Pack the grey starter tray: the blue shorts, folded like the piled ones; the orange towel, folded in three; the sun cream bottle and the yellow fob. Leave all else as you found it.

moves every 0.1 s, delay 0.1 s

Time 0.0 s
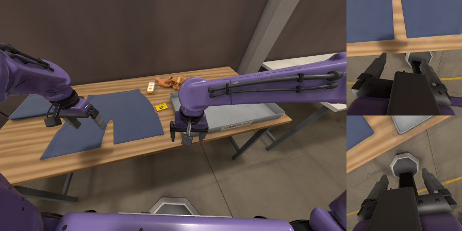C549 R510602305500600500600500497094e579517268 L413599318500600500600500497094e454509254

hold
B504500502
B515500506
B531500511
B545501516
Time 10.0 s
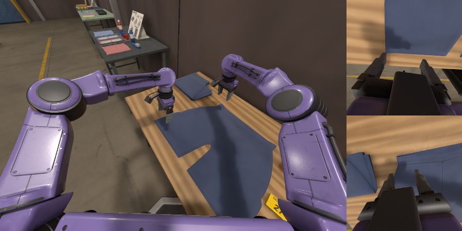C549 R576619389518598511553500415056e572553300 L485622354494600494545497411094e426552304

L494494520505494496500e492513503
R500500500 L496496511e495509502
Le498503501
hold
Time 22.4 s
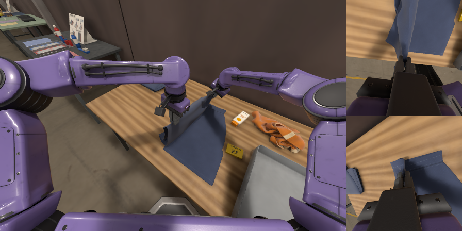C549 R559622394497589545570534438008e583545294 L498598324500600500575500434009e420534293

R468499521501495500500 L481500511500495500500 B491500483
R470499518500495500500 L482500509500496500500 B492500485
R473499516500496500500 L484499507500496500500 B493500487
R475501514500496500500e482518510 L486500506500496500500 B494500489
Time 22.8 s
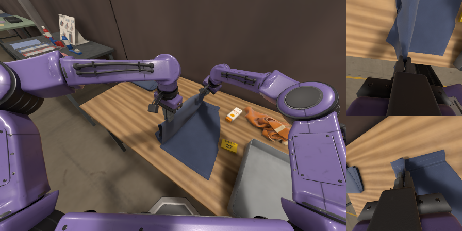C549 R550621401495589545574534442008e576550298 L492598327500600500578500438009e417535292

R478500512501497500500 L487500505500496500500 B495500491
R481500509501497500500 L488500503e491503499 B497500493
R483499507 L490500502500498500500e492503499 B498500496
R486500505500498500500 L492500501500498500500e493503499 B499500498
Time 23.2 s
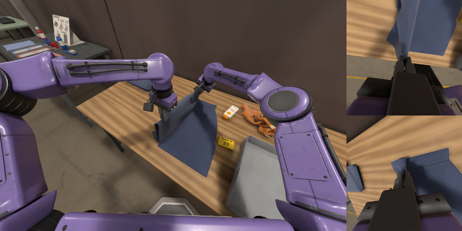C549 R542622405493589545576534445008e570556301 L487599329500600500581500441009e413535291

R488500504 L493500501
R492500502 L495499500
R494499502501499500500 L496499499500499500500
R497499501
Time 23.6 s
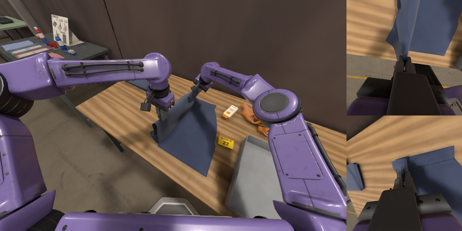C549 R538622406492589545577534446008e566558302 L486599329500600500582500443009e411536291

hold
hold
hold
hold
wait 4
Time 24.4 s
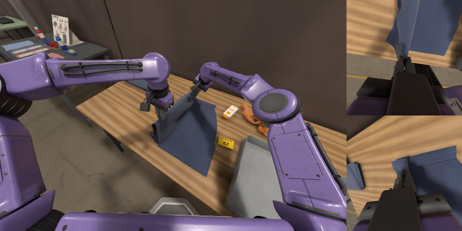C549 R537622406492589546577534447008e566558302 L485598329500600500582500443009e411536290

Le496510505
Le493522512
Le490533517
R499500500 Le491537518
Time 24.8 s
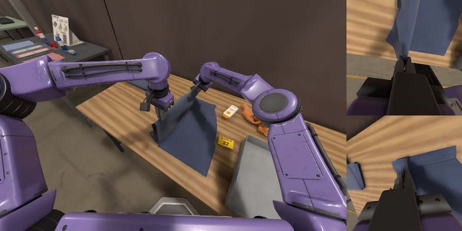C549 R537622406492589546577534447008e566558302 L485598329500600500582500443009e410538292

Le493539517
Le496539516
R502501498 L504501497e501528512
R505501497500500501500 L509503494501500502500e507515509
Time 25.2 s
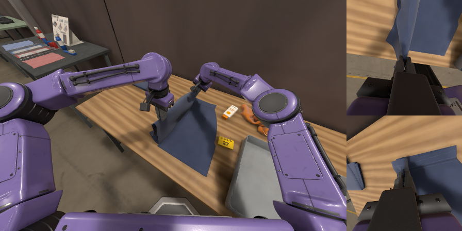C549 R537622406492589546577534447008e566558302 L485598329501600500582499443009e407551298

R508504495500499502500 L518506488502500503500e515502507
R512505493500499503500 L525509483503500504500e521497507
R513507492501499504500 L530511480503500504500e526495507
R514508492501499504500 L531513480503500504500e528495507
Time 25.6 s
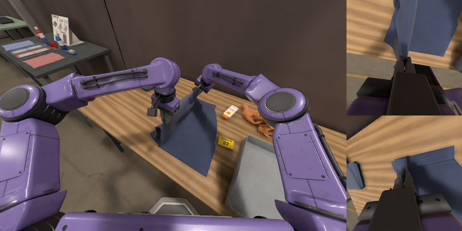C549 R540623405490588546577536447008e569557301 L491601325497600502582503444009e411554300

R513509492501499504500 L530515481503500504500e530495507
R513509492500499503500 L529517481503500505500e532495506
R512509492500499504500 L529518481504500505500e533498506
R511509492500499504500 L528519481504500505500
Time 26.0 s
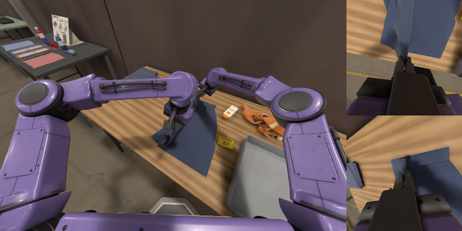C549 R544626402486587546576540449008e576556300 L501606319492600505582510444009e421552303

R511510493501499504500 L527521482504500505500
R510510494501499503500 L526523483504500506500
R510511494501499503500 L525524484504500506500
R509511494500500503500 L524525484504500506500
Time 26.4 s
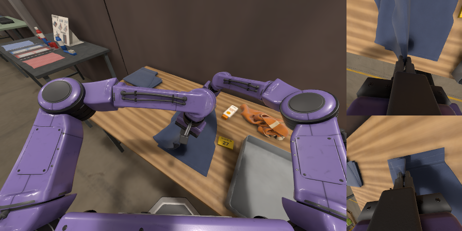C549 R548629400481586547575543450008e581556298 L509613313485598510581518445009e432552304

R509512494500500504500 L523527485504500506500e536507500
R509512495500500504500 L522528485504500506500e536510499
R509513495501499504500 L520530487505501506500
R509513495501499504500 L519531488505500506500
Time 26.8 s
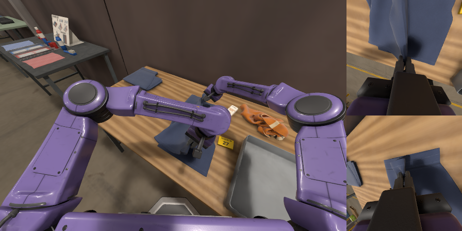C549 R551633398477585547573547450008e586558297 L517622309478596514580527446009e445553304

R509514495501499504500 L517532489505500506500e535518497
R509514495500499504500 L515533489505500507500e534520496
R507516496500498504500 L513535490505500506500e531523496
R506518497 L511536492504501506500
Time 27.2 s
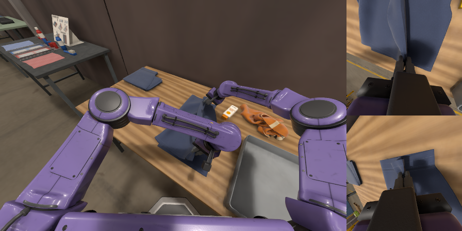C549 R553638396473584547572550452007e590561296 L523633305470593520577536448009e457558303

R505518497500499503500 L509533494503501504500
R503514498 L506526496502501503500
R502509499 L503517497502500502500
hold
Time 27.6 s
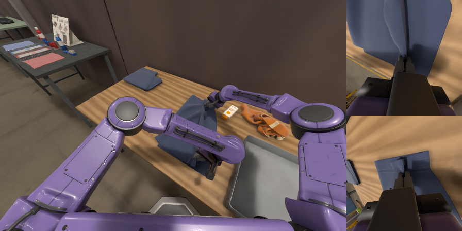C549 R555643396470583547571553452007e592565295 L525643303466591523575542448009e466563301

L500503499
R500500500500500500500
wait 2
R502498499499500499513 L502498498498500497511
R503495498498500497527 L504497497496500495525
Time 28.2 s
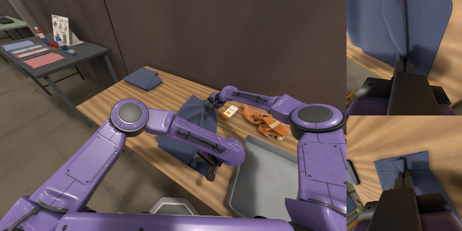C549 R555644395469583547570553453007e593566295 L526644303465590524575543449009e467564300

R504494497497500495500 L505495496495500493500
R503494497497500495500 L505495497495500493500e489505506
L504497498e490506505
L502498499498500497500e494503503
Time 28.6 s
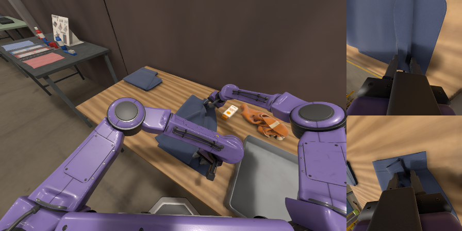C549 R556643395472585545572549451034e592563295 L527643302470593520577537447034e464565301

R501500500499500499500 L501500499e498501501
Le500499500
hold
hold
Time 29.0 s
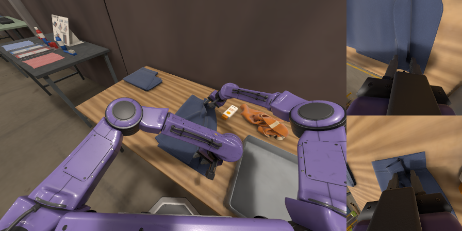C549 R557642395474586543573547451034e591563296 L528643301473595518578532447034e463566302

hold
R501494499498500498508 L503497498498500497508
R503488497497500495516 L508495495496500494516
R509483493494500491500 L515491489493500489500
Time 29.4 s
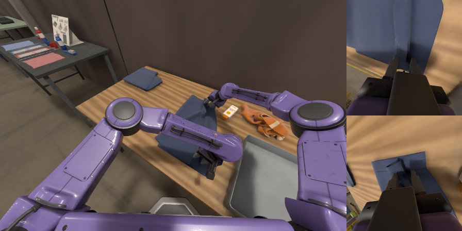C549 R557642395474586543573546451036e591563296 L528643301473595518578532447034e463566302

R515482489492500487500 L521489485491500486500e490509505
R524485483490500485500 L524488482490500485500e491512505
R529487480490500485500 L525488483490500485500e491514505
R527483480490500486500 L520482488492500488500e491508504
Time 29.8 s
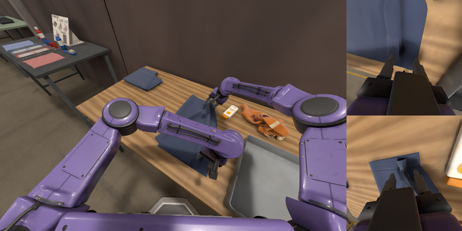C549 R561636392485592536578533447050e589557295 L534639297487599509582516444050e460568304

R522476482491501487500 L514475495494500491500
R513468486492500489500e494482495 L507468500
R506465488493500490500e493483496 L503465502498500497500
R502468492495500493500 L501468502499500498500
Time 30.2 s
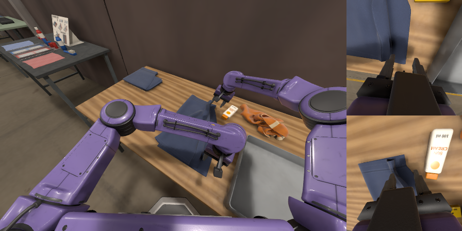C549 R568630385499596526582516445050e587550293 L539632294498600501583502444050e457569305

R500474494496500495500 L500475502
R499484497498500497500 L500485502499500499500
hold
hold
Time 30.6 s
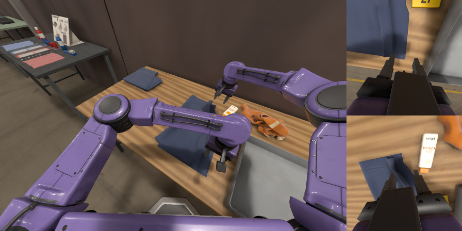C549 R569621383506597522583508444050e586546292 L539623295500600500583500444050e456564304

hold
hold
hold
R498500500500496500504 L497500501500504500503
R495500501501492499511 L494500504500508500510
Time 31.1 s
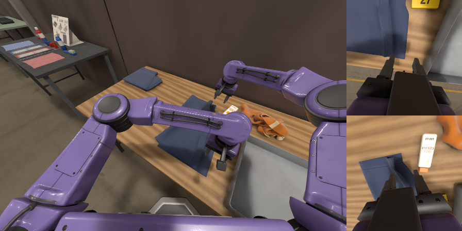C549 R569620383506597521583507444050e585546292 L540623295500600500583500444050e456564304

R492500502502486498500 L490500508500515500500e491508504
R488500503503481498507 L488501512500520500507e488511505
R487500504504477498500 L486501514500523500500e485516506
R486501504504476497507 L485502514500524500507
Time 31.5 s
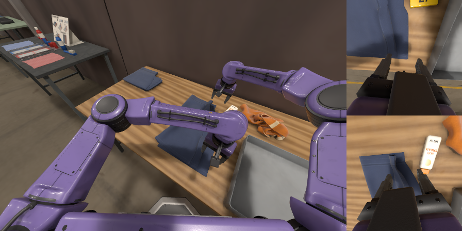C549 R567620384505597523588506453068e586546292 L538623297500600500576500435067e453566305

R486502504504476497500 L485502514501524500500
R485503504503476497507 L485502513500524500507
R485503505503476497500 L485502513500524500500e487513503
R486503506503476497507 L486503513500524500507e487515503
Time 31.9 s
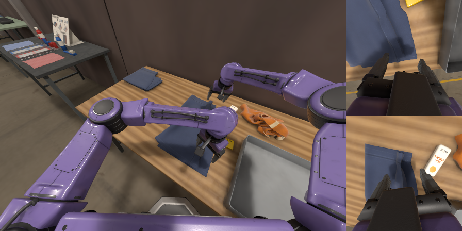C549 R562621385501596529598505482082e587547292 L532624302501600500553500415081e448570307

R486503506504476498500 L486504513500524501500e487518503
R486503507504476498505e505509503 L486503513501524500506
R485505506504476498500 L486504512500524500500
R485505507504476498500 L486505512500524500500
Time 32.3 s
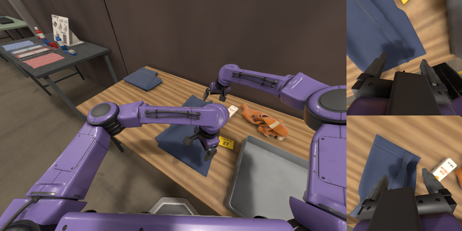C549 R558622387495595532600502510094e588550293 L528625306500600500528500404094e444576308

R485505508503476499500 L485505513500524501500
R485506508503476501500 L484507513500524501500
R484508508503476502500 L484508513501525500500
R484509509503476502500 L484510513500524500500e487519499
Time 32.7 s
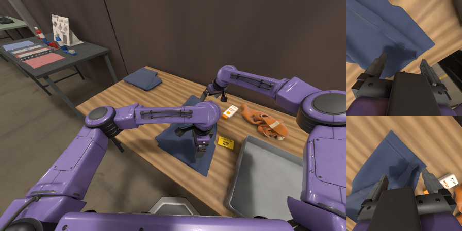C549 R553624389488594533593500537094e589555295 L523626311500600500500500400094e439580308

R484512509503476502500 L484512513500524500500e487522498
R484514509503475502500 L485515512500524500500e488524497
R484517509503475502500 L486517511500524500500e488524496
R485520509503476502500 L488520510501524500500e492523496
